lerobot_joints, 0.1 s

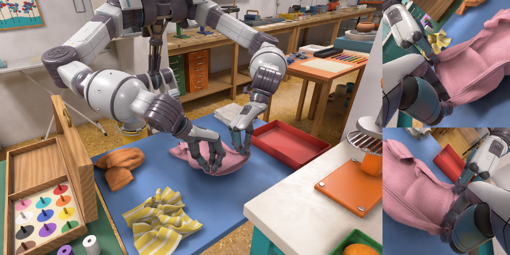R joints 90 48 -77 76 110 -55 -79, 826 -264 78, 26 1 -97, 3 100 2, 0, tips 21 54 151, 29 71 155, 6 67 152. L joints 89 19 -75 73 82 -53 -47, 828 -101 76, 25 1 -97, -3 100 0, 0, tips 22 -53 151, 25 -72 155, 6 -65 153. Torso joints 484. Base. Camera 1302 -621 585, -73 46 -51, 55 83 -5
{"right_j1.pos": 89.7, "right_j2.pos": 48.4, "right_j3.pos": -77.1, "right_j4.pos": 75.7, "right_j5.pos": 109.6, "right_j6.pos": -54.7, "right_j7.pos": -79.2, "right_grip.pos": 0, "right_thumb_x.pos": 21.3, "right_thumb_y.pos": 53.5, "right_thumb_z.pos": 150.6, "right_index_x.pos": 29.2, "right_index_y.pos": 71.2, "right_index_z.pos": 154.6, "right_middle_x.pos": 5.7, "right_middle_y.pos": 66.5, "right_middle_z.pos": 152.4, "left_j1.pos": 88.7, "left_j2.pos": 19.3, "left_j3.pos": -74.9, "left_j4.pos": 73.2, "left_j5.pos": 81.7, "left_j6.pos": -52.8, "left_j7.pos": -47.1, "left_grip.pos": 0, "left_thumb_x.pos": 22.3, "left_thumb_y.pos": -52.7, "left_thumb_z.pos": 151.4, "left_index_x.pos": 25.0, "left_index_y.pos": -71.8, "left_index_z.pos": 154.8, "left_middle_x.pos": 6.2, "left_middle_y.pos": -64.9, "left_middle_z.pos": 152.5, "t1.pos": 484.0, "forward.pos": 0.0, "left.pos": 0.0, "turn_left.pos": 0.0}

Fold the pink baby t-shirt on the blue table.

{"right_j1.pos": 89.7, "right_j2.pos": 44.9, "right_j3.pos": -76.9, "right_j4.pos": 69.4, "right_j5.pos": 110.6, "right_j6.pos": -57.4, "right_j7.pos": -80.6, "right_grip.pos": 0, "right_thumb_x.pos": 25.3, "right_thumb_y.pos": 79.9, "right_thumb_z.pos": 138.2, "right_index_x.pos": 28.9, "right_index_y.pos": 47.5, "right_index_z.pos": 144.4, "right_middle_x.pos": 7.0, "right_middle_y.pos": 59.4, "right_middle_z.pos": 149.0, "left_j1.pos": 88.3, "left_j2.pos": 16.7, "left_j3.pos": -73.9, "left_j4.pos": 66.9, "left_j5.pos": 84.9, "left_j6.pos": -54.3, "left_j7.pos": -51.6, "left_grip.pos": 0, "left_thumb_x.pos": 25.8, "left_thumb_y.pos": -82.1, "left_thumb_z.pos": 137.2, "left_index_x.pos": 28.7, "left_index_y.pos": -46.6, "left_index_z.pos": 144.6, "left_middle_x.pos": 6.8, "left_middle_y.pos": -57.9, "left_middle_z.pos": 149.1, "t1.pos": 484.0, "forward.pos": 0.0, "left.pos": 0.0, "turn_left.pos": 0.0}
